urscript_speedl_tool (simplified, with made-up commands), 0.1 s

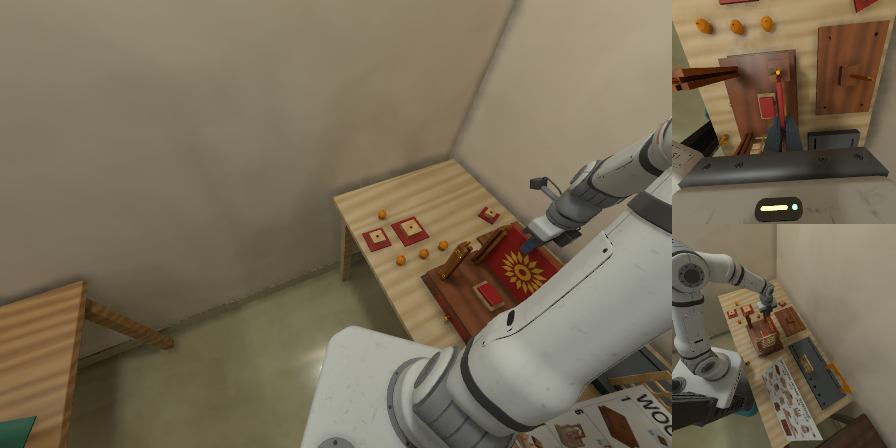R 480 565 341, 0 100 0, 92 0 40, 5. Base. Camera 819, 0 81 59, 100 0 0

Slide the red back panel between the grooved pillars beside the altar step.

speedl(in_tool([-0.004, -0.005, 0.088, 0.00, 0.00, 0.00]), a=5)
rq_move(255)
set_base([0.000, 0.000, 0.00])
